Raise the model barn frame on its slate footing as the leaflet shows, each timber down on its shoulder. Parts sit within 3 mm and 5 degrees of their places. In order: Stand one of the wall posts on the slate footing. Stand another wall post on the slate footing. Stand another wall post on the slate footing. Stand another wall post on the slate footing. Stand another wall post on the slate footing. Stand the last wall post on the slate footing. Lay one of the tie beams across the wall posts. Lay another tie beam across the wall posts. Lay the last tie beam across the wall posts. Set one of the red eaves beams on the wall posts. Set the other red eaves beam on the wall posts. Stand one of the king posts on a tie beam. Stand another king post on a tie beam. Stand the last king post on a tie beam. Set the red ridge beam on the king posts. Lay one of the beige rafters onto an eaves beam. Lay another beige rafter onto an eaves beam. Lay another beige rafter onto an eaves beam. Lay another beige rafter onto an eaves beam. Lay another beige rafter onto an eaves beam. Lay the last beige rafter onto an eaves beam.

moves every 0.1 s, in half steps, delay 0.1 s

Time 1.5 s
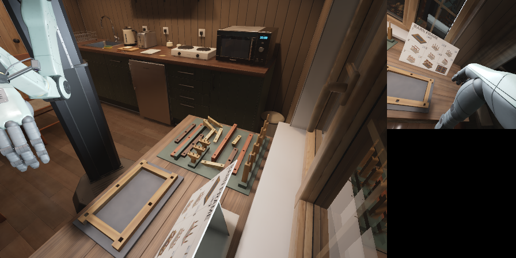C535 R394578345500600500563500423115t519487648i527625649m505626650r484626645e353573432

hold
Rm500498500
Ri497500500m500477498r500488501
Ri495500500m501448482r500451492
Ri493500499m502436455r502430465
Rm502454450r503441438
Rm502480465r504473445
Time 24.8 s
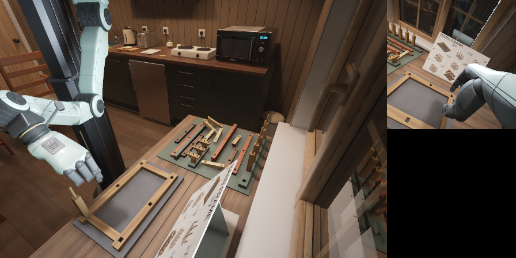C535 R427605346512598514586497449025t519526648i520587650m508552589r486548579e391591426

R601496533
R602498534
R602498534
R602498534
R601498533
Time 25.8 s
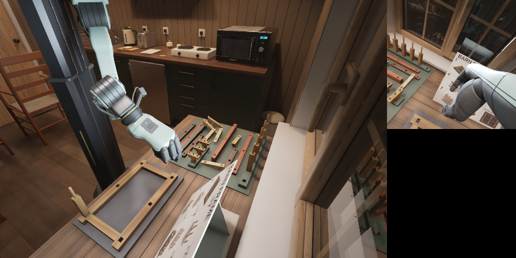C535 R480604364511598515586498450025t519526648i520587650m508552590r486548579e415593434

R601498536
R602498534
R602496534
R601496533
R599498534499500498500
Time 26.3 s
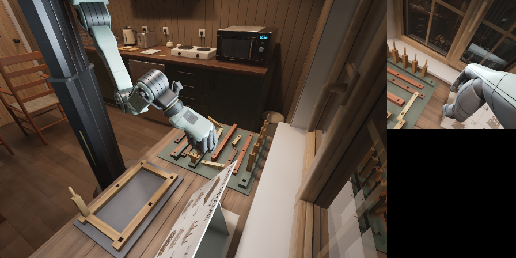C535 R508603373511598515587498450025t519526648i520587650m508552590r486548579e429589437

R599498534
R601498533
R602500534
R602502534499500498500
R598506532
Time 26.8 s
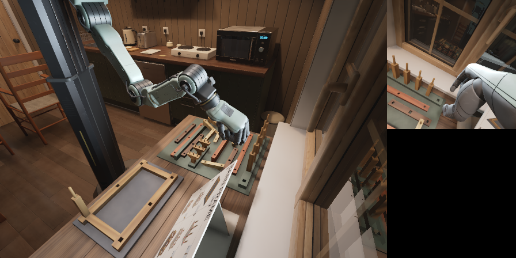C535 R539603384511598515587498450025t519526648i520587650m508552590r486548579e447579440

R588514530
R573520525
R543524514499500498500
R515524503
R502516499
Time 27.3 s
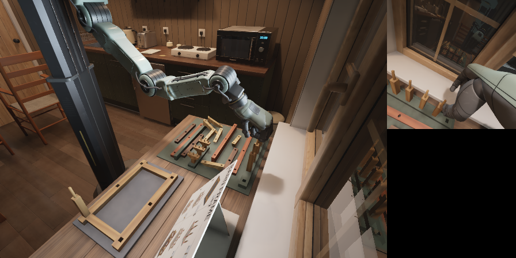C535 R558607390510598515587498451025t519526648i520587650m508552590r486548579e456572442

hold
hold
hold
hold
R499520498500502500500t500503500i500496500
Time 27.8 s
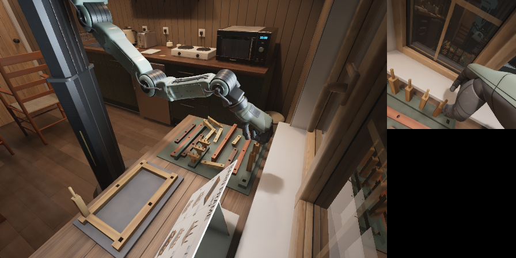C535 R558610390511598514587497450025t519526648i520587650m508552590r486548579e456573443

R497540497499504498500t500504500i500495500
R497558500499504498500i500494500
R500564500t500503500i501494500
R501562502t500503500i501494500
R500556500i501494500
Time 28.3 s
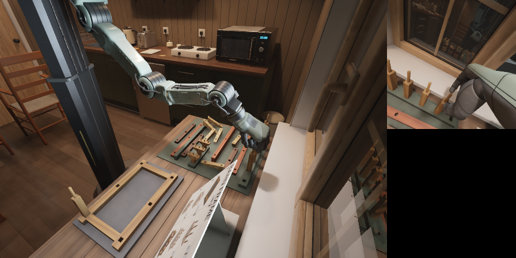C535 R558623390512598514586497449017t520530648i520579650m508552590r486548579e454576444

R498544501t500503500i501495500
R497528500t500503500i500495500
R500514500t500504500i500495500
Rt500504500i500495500
Rt500504500i501494500
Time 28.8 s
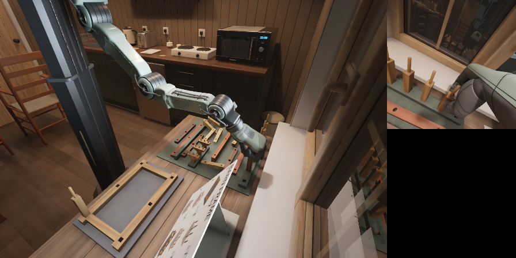C535 R558631390512598514586497448009t520534648i521572651m508552590r486548579e453576444

Rt500503499i501495498m500500499
Rt501511497i502488495m500500497r500501497
Rt502519494i503482492m500499496r501500496
R500492500t502520494i503482493m500500496
R500484500t502520494i503482493m500500496r500500497
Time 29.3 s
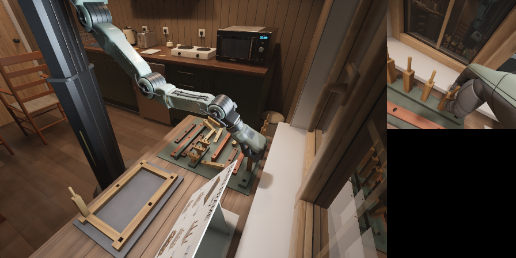C535 R558631390512598513586497448006t520536648i522569650m508552586r487548576e453576444

R500476500m500500496r500500497
R500472500m500500496r500500497
R500472500m500500496r500501497
R500478500m500500496r500501497
R500488500
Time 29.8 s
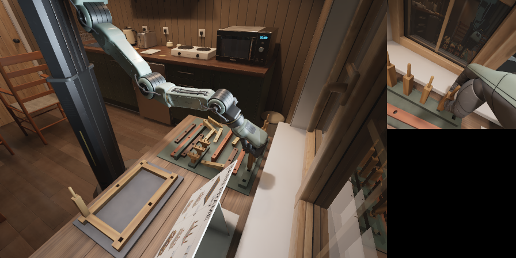C535 R558625390512598513586496448006t519536648i522569650m508552580r487549572e454576444

Rm500501497r500501497
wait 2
Rm500501499r500498501
Rr500498501
Rr500498501
Rr500498501
Rr500498501
Rr500498501
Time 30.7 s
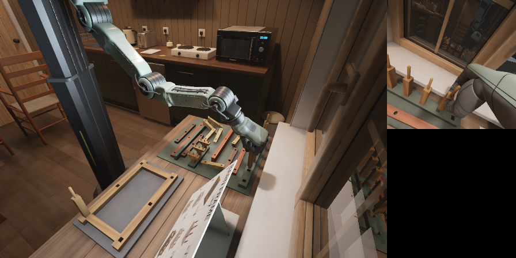C535 R558624390512598513586496448007t519536648i522569650m509554576r487546571e454576444

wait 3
R492488496500502500500
R481476493
R457470484500508500500
R435472476501514502500
R417480470501522502500
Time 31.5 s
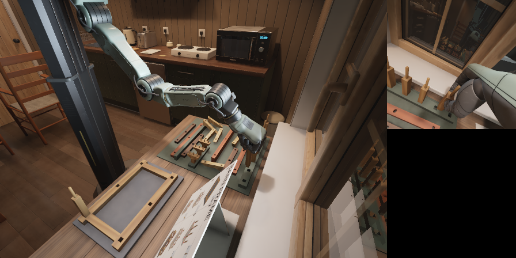C535 R551619387513598513583496444007t519536648i522569650m509554576r487546571e448581445

R408486465500530503500
R405492462500534503500
R407494464501536502500
R407498464503536503500
R405500462503536503500
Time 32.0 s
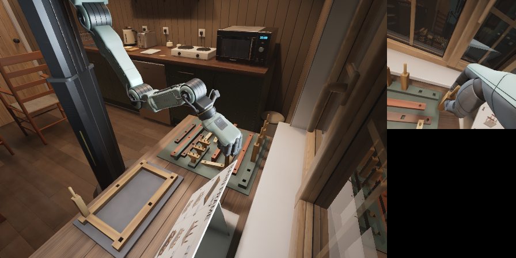C535 R529616378516598509566497425007t519536648i522569650m509554576r487546571e437591447

R404500461501536502500
R407498461500536503500
R410498458501536504500
R410500455503536503500
R412500451501536502500
